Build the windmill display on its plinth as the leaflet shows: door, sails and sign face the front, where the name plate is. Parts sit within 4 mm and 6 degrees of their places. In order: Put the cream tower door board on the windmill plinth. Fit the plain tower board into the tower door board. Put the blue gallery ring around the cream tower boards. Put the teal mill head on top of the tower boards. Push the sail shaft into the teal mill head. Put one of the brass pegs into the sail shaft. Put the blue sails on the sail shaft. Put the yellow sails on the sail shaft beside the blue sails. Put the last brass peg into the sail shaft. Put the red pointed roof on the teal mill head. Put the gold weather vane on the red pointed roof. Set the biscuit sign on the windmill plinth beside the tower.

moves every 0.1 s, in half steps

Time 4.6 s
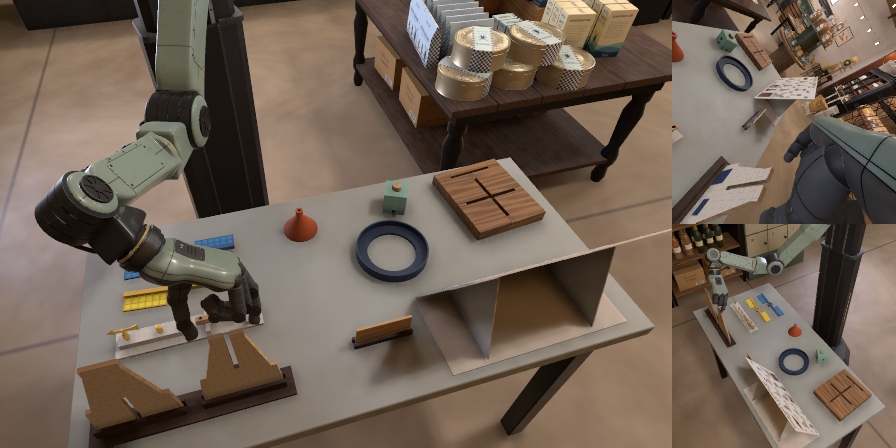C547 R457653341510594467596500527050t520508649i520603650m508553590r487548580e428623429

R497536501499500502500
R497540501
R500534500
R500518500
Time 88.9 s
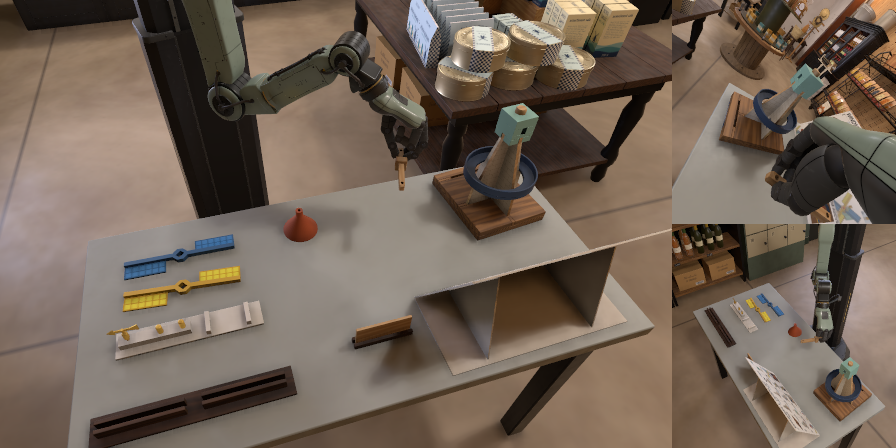C547 R542668466502599486599497487006t519543648i531567651m508569649r487551568e438654500

R572472571501480498500
R572472571501480498500
R574472571501480496500
R572472571501480496500
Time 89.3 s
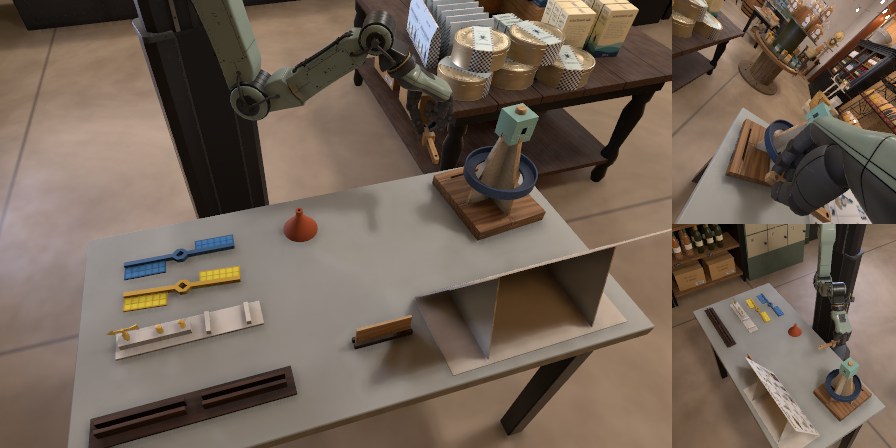C547 R558663482505599486600496502006t519543648i531567651m508569649r487551568e451652498

R570472570503480499500
R573470569503482499500
R573470569501482498500
R572472571501482498500
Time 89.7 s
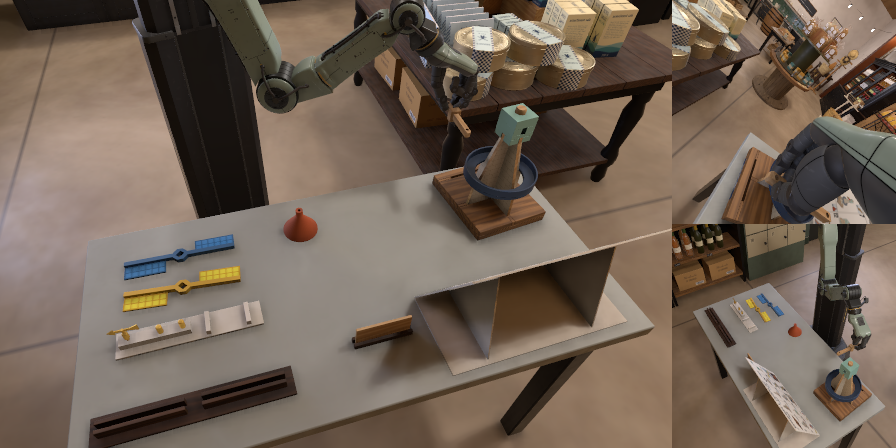C547 R572657496506599487599496515006t519543648i531567651m508569649r487551568e467648499

R571472568501482496500
R567474561501482496500
R561478546501484498500
R541486515501490498500
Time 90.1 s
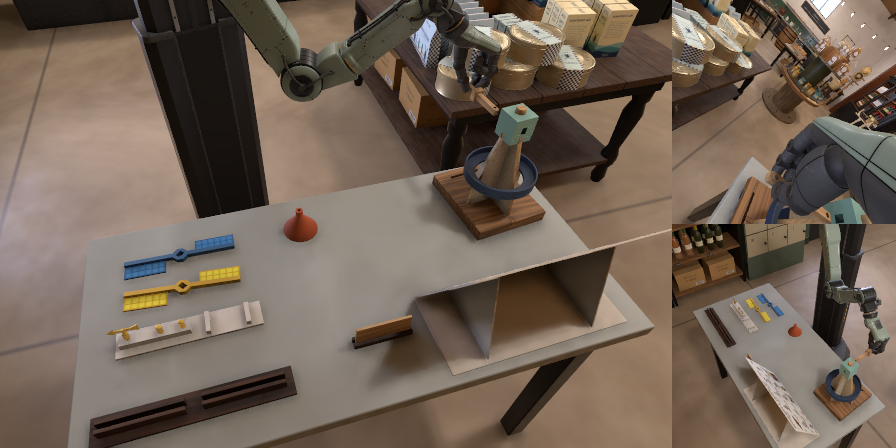C547 R588651510509599488596495529006t519543648i531567651m508569649r487551568e481642502

R521494486
R510498476
R504498480
R504498489501498498500
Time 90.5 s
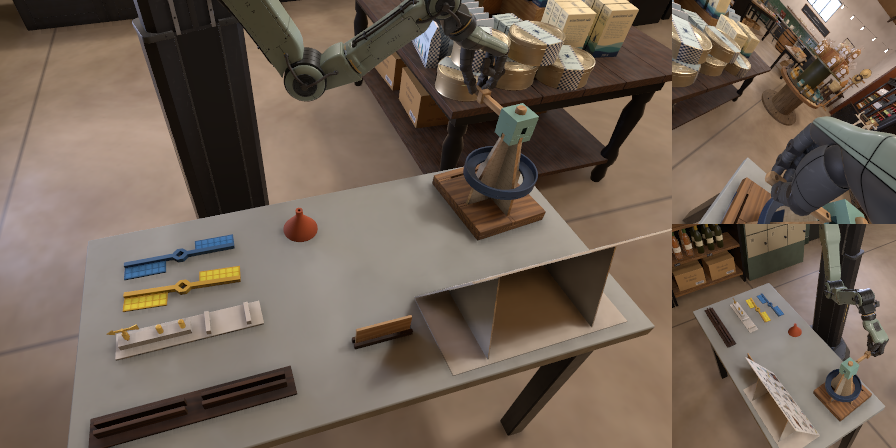C547 R590651506510599488595494530006t519543648i531567651m508569649r487551568e483640501

R504500495
R501500496
hold
hold
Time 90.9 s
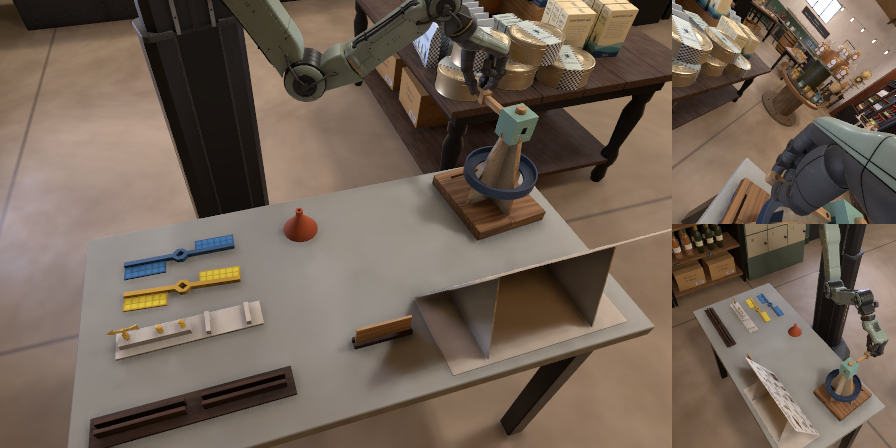C547 R590651505510599488595494530006t519543648i531567651m508569649r487551568e483640500

hold
R504498495
R505498489501502503500
R505498489
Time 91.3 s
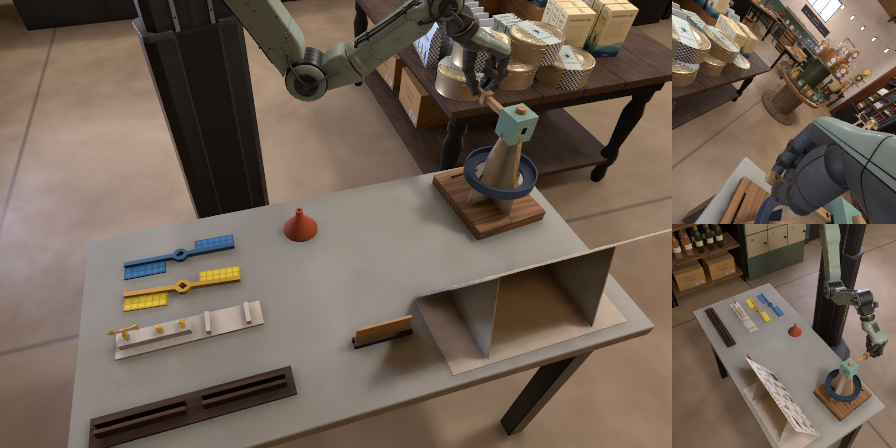C547 R591651504509599489595494529006t519543648i531567651m508569649r487551568e484640500

R503500490
R502500492
R502500494
R502500494
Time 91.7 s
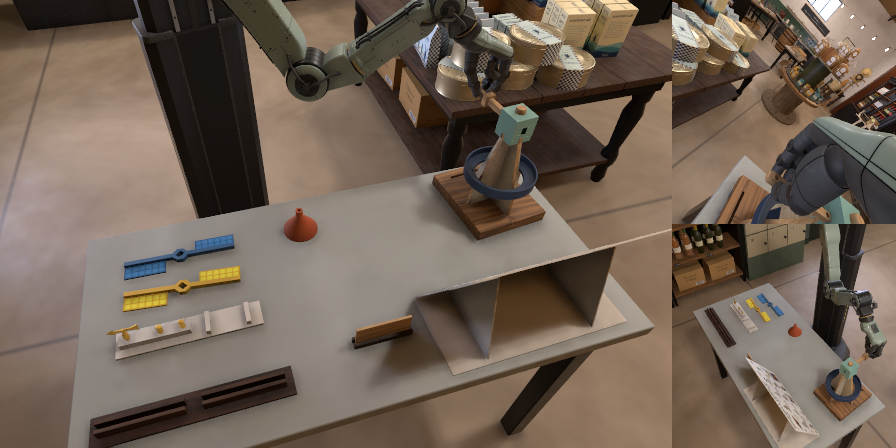C547 R591651502509599489595495529006t519543648i531567651m508569649r487551568e485639499

R502500492
R502498492
R502498492
hold
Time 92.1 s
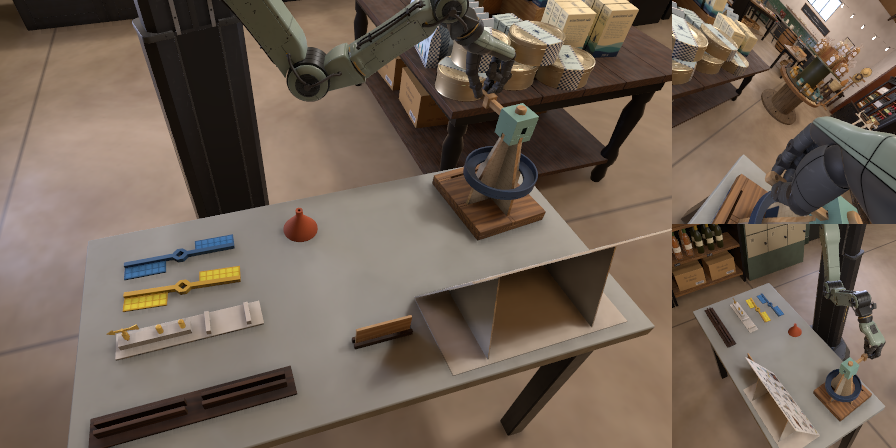C547 R592651501509599489595495529006t519543648i531567651m508569649r487551568e486639498

hold
R500500500
hold
R501500498
R505500485
R511500470
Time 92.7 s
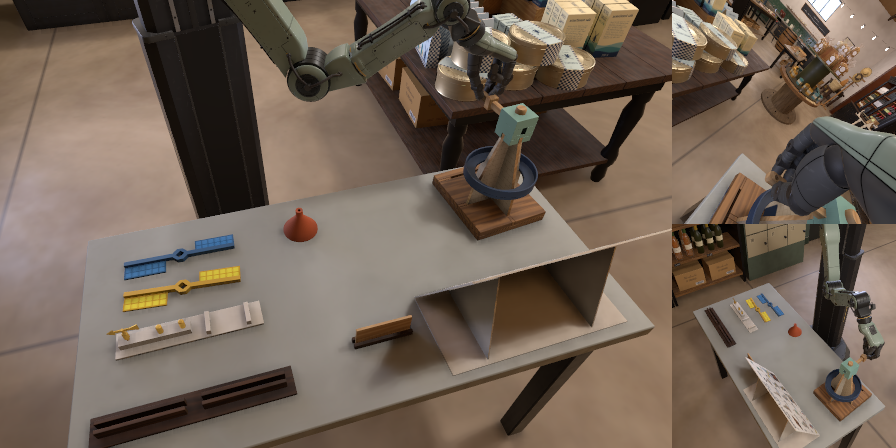C547 R593651499509599489595495529006t519543648i531567651m508569649r487551568e486639498

R514498462
R514500460
R514500462
R513500464
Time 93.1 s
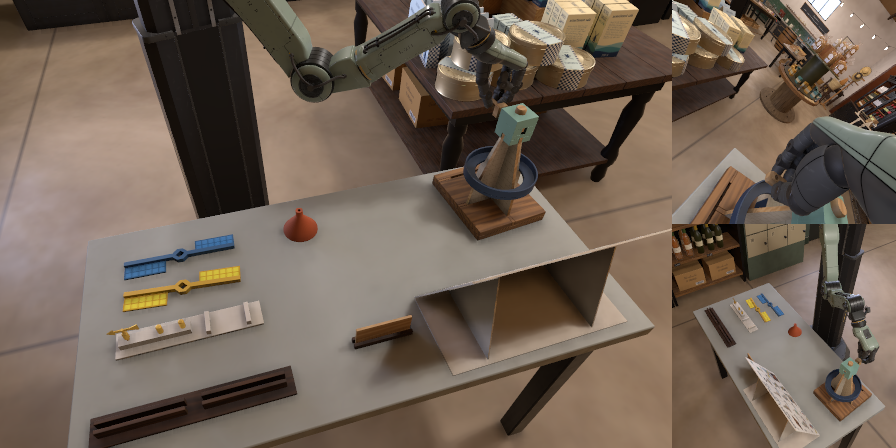C547 R596651491509599489595495529006t519543648i531567651m508569649r487551568e489637494

R511500470
R510500476
R505498485
hold
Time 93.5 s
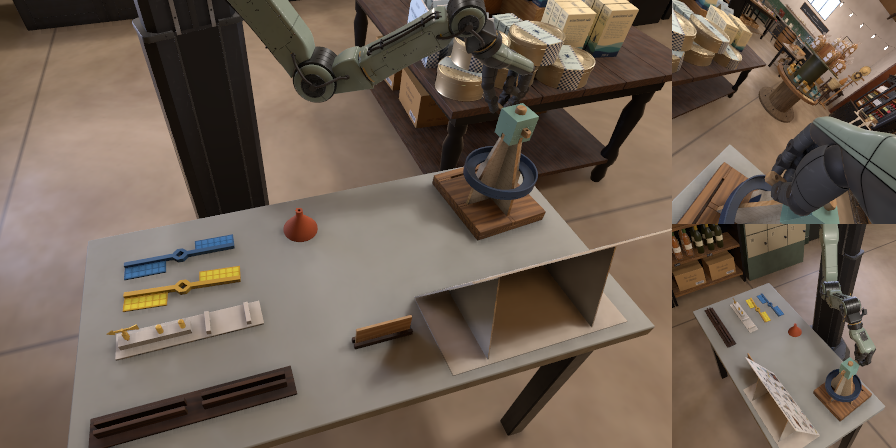C547 R598651485509599489595495529006t519543648i531567651m508569649r487551568e491635492

R500500500
hold
Rt504520493i498489495m499492496
Rt501507498i499496499m500497499
Rt500499500i500501500m500501500
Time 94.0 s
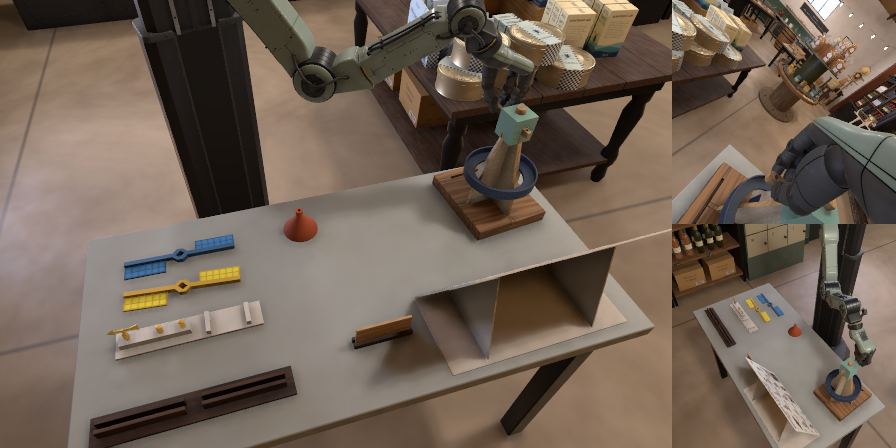C547 R598651486509599489595494529008t519542649i531568651m508570650r487551568e491635492

hold
Ri500501500m500501500
Rt500500499
Rt500498500i500503500m500503500
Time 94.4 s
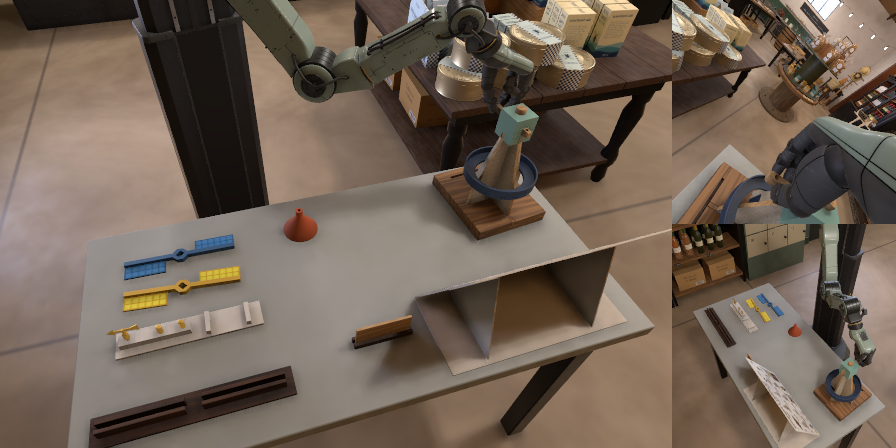C547 R598651486509599489595494529011t519540648i531569651m508571650r487551568e490635492

Rt500493500i500510500m500507500r500499503
Rt500493500i500509499m500507500r500498507
Rt500496500i500505499m500504500r500497508
Rr500499507
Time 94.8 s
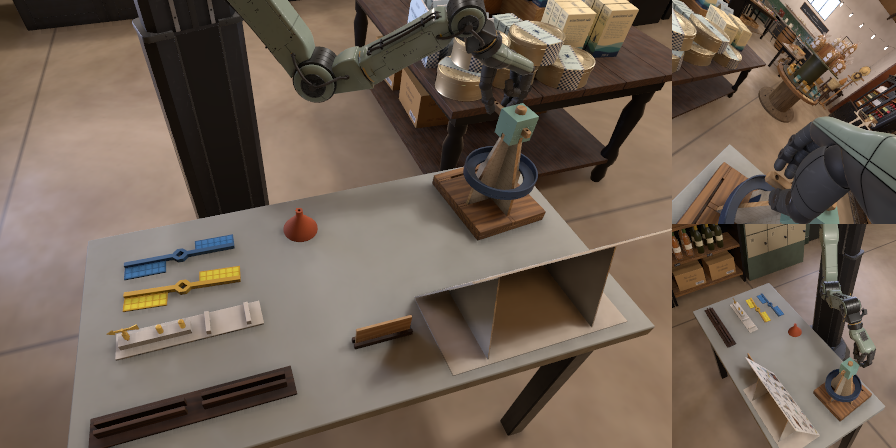C547 R598651486509599489595494529025t519534648i531578650m508578650r487548575e490635492

Rr500500505
R500496500r500500503
R499482502
R499468504r500500501
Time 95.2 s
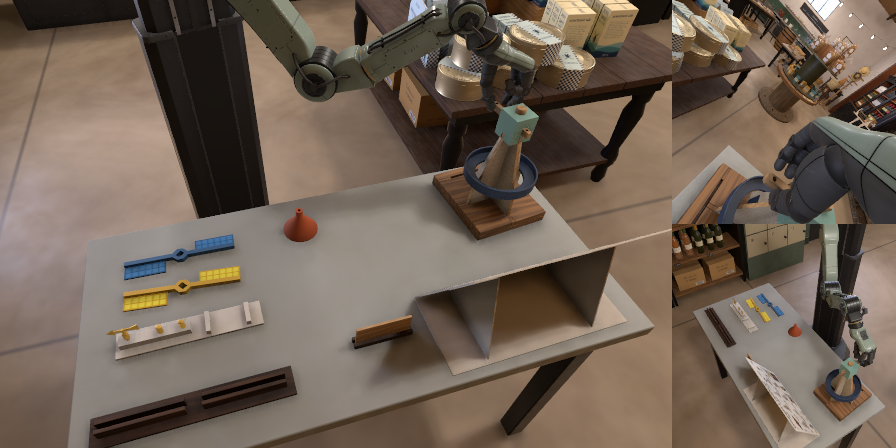C547 R598648486509599489595494529025t519534648i531578650m508578650r487548579e491635492

R498464506t500501500
R497468503
R497482501
hold
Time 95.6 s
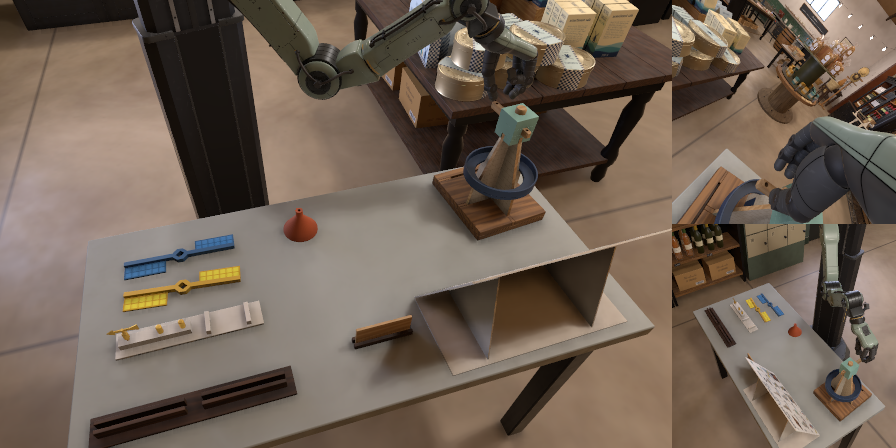C547 R598643486509599489595494529024t519535648i531578650m508578650r487549580e493633491

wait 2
Rt500495501i499507502m499496497
Rt500481503i497522504m498482483
Rt500467502i495532502m499474461
Rt501464499i493534497m501480454
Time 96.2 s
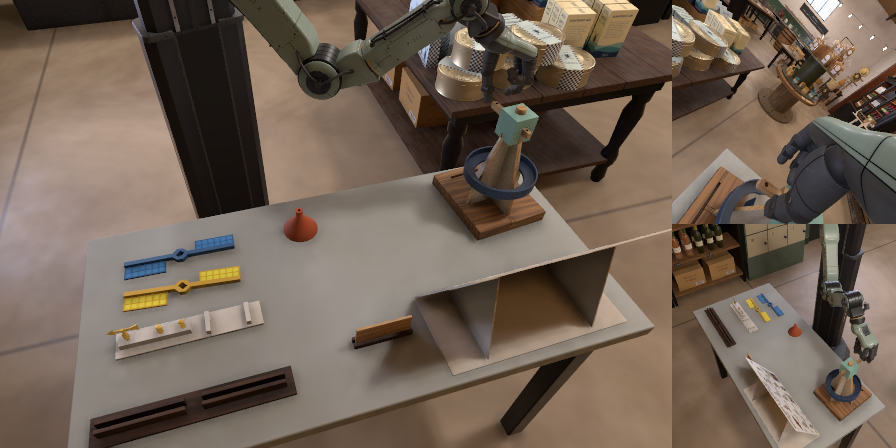C547 R598643486509599489595494529045t519516651i528600654m506558628r487549580e493633491

Rt500471496i493525495m501493466
Rt500484496i494513496m501499484
Rm500500494
Rm500501495
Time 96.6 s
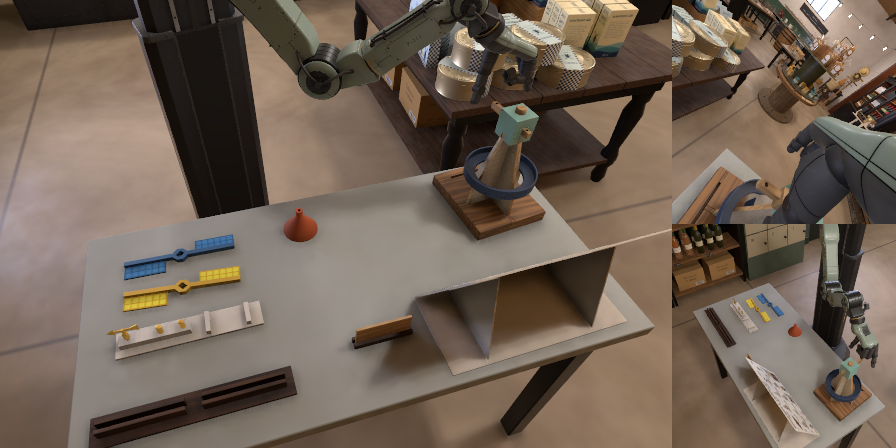C547 R598643486509599489595494529081t519488647i520625649m508551594r487549580e493633491

Rm500502496
hold
hold
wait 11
R479504487501502498500t500507502i500494502
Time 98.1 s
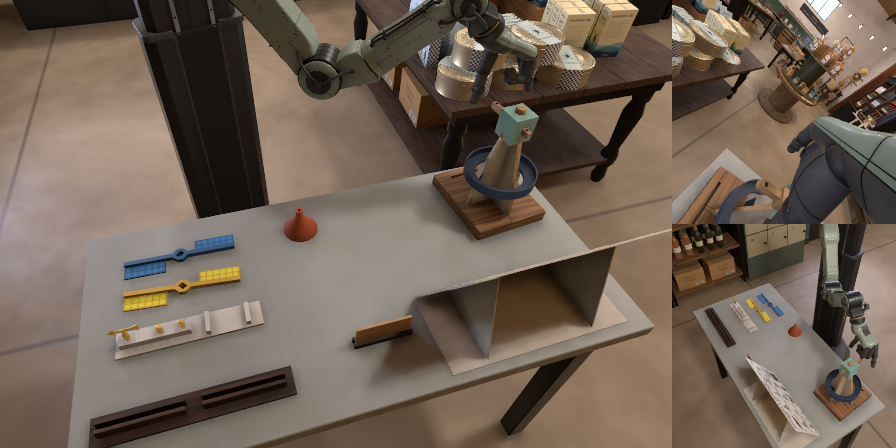C547 R598643486509599489595494529083t519487647i520625648m508553590r487549580e493633491

R454508473503504499500t500510502i500490502
R431514458503506499500t500512501i500488501
R419516450503510497500t500511500i500490500
R412520446504510495500t500510500i500491500
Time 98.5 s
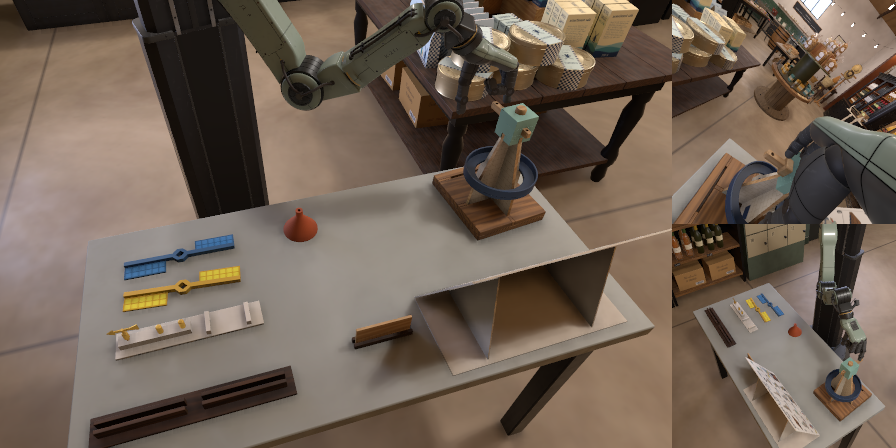C547 R587645479511599490596492526065t519499649i520612650m508553590r487549580e482640489

R410522445504510493500t500510500i500490500
R412524446504510493500t500510500i500490500
R410526445502510492500t500510500i500490500
R410526445502510492500t500510500i500490500
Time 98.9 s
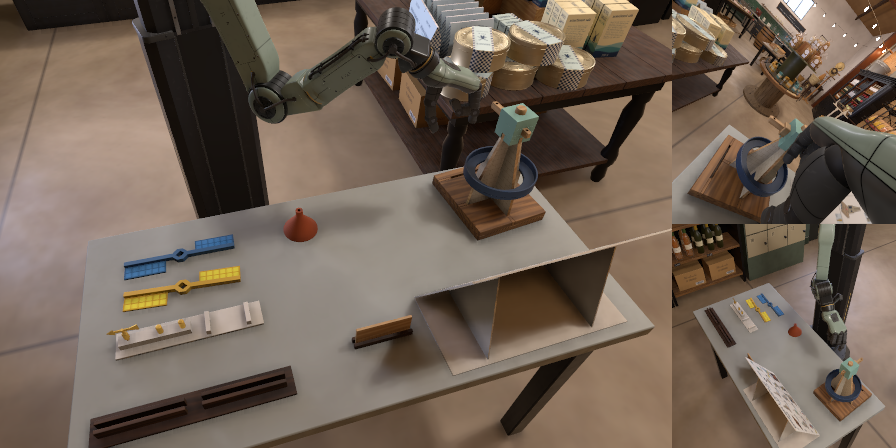C547 R567650467516598492597485518046t519511649i520600650m508553590r487549580e462649489

R412528446504510495500t500510500i500490500
R413528444504510495500t500509500i500490500
R413528444504510495500t500509500i500490500
R414528446504510495500t500510500i500494500
